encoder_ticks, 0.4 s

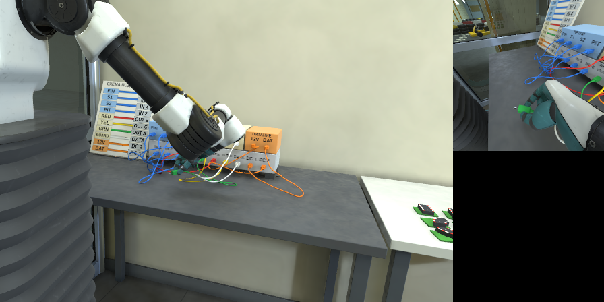R joints 7 43 89 93 -87 -27, 369 -309 88, -41 47 -78, 76 65 -1, 4, tips 16 34 124, 16 60 126, 7 45 63, -10 42 56, -22 42 51. Torso joints 417. Base. Camera -619 -537 395, 97 7 -23, 9 -99 6
2128,2541,3059,3107,1059,1744,4,16,34,124,16,60,126,7,45,63,-10,42,56,-22,42,51,417,0,0,2048

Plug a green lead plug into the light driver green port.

2002,2625,3232,3029,1391,2071,0,19,59,114,20,34,114,7,45,63,-10,42,56,-21,42,51,417,0,0,2048
